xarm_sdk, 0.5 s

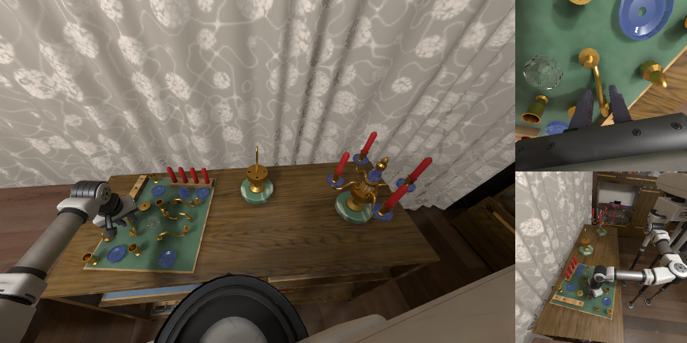R 703 324 827, 21 8 -98, -34 94 1, 25. Base. Camera 246 -23 1443, 66 -20 -73, -29 -96 0
arm.set_servo_cartesian([702.8, 324.0, 826.9, 179.7, 12.8, -160.2])
arm.set_gripper_position(197)
base.move(0.0, 0.0, 0.0)

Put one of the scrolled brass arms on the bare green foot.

arm.set_servo_cartesian([702.5, 321.5, 833.5, 179.7, 12.7, -160.5])
arm.set_gripper_position(3)
base.move(0.1, 0.0, 0.0)
